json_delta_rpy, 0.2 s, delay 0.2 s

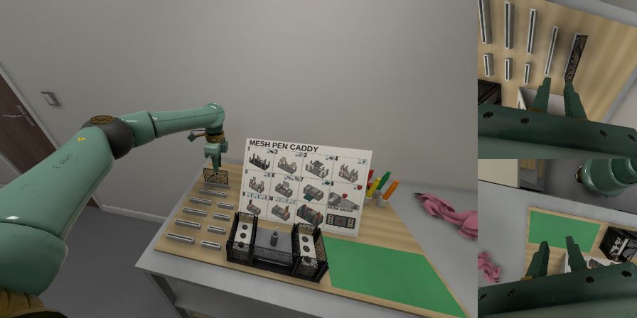R 434 -327 281, -1 0 -100, -58 81 0, 29. L 596 321 158, -1 0 -100, 98 20 -1, 23. Base. Camera 150 35 547, 76 33 -56, 39 -92 0

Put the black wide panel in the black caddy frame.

{"left": {"position": {"x": 3.1, "y": 4.3, "z": -4.1}, "rotation": {"roll": 0.2, "pitch": -0.1, "yaw": 0.2}}}
